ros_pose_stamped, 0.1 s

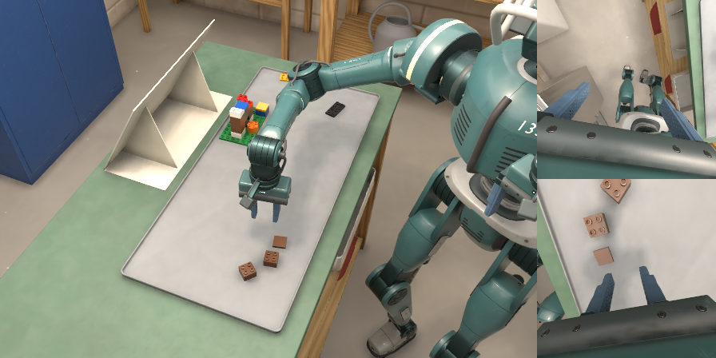R 462 -282 78, 1 0 -100, 68 -73 1, 41. L 296 192 404, 0 0 -100, 0 -100 0, 110. Base. Camera 907 391 1089, -38 -56 -74, -83 56 0
right_pose: {position: {x: 0.4624, y: -0.2819, z: 0.0781}, orientation: {x: 0.930, y: 0.366, z: 0.005, w: 0.001}}
right_gripper: {position: 0.0408}
left_pose: {position: {x: 0.2958, y: 0.1922, z: 0.4041}, orientation: {x: -1.000, y: -0.001, z: -0.001, w: 0.000}}
left_gripper: {position: 0.1100}
base: {forward: 0.0000, left: 0.0000, turn_left: 0.000}

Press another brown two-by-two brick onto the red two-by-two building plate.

right_pose: {position: {x: 0.4814, y: -0.2387, z: 0.0670}, orientation: {x: 0.927, y: 0.374, z: 0.004, w: 0.000}}
left_pose: {position: {x: 0.2958, y: 0.1923, z: 0.4040}, orientation: {x: -1.000, y: -0.001, z: 0.000, w: 0.000}}
base: {forward: 0.0001, left: -0.0001, turn_left: 0.000}
